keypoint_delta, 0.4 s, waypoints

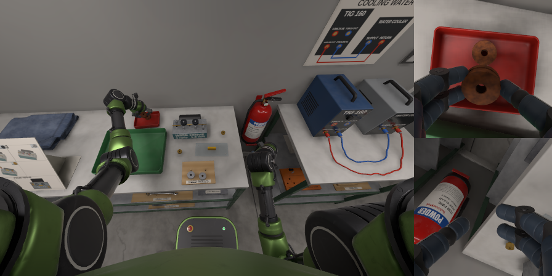R 259 682 357, 5 89 45, -82 29 -49, 27, tips 0 -23 145, 12 22 147, -12 22 146. L -395 721 641, -11 92 37, 99 5 15, 30, tips 0 24 144, 12 -23 146, -12 -24 146. Base. Head 0 57. Camera 1661, 0 84 54, 100 0 0

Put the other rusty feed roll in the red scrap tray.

R500500500496501498503499502t500500500i500500500m500500500 L499525500486501495516502500t500480493i500517494m500516495 B500500500 E499499
